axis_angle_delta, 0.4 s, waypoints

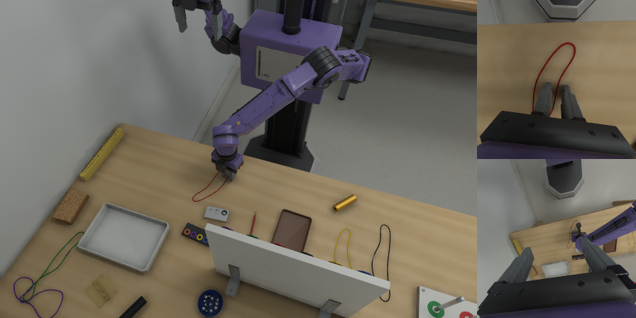R 388 -165 460, 0 0 -100, 0 100 0, 94. L 526 -45 12, 0 0 -100, 15 99 0, 22. Camera 1059 241 950, -53 -24 -81, -39 92 -2

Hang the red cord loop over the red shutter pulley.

right position: 0.2 0.0 -0.1; rotation: 0.25 0.94 -0.24 0.1
left position: 0.0 0.0 0.0; rotation: 0.41 0.56 0.72 0.2
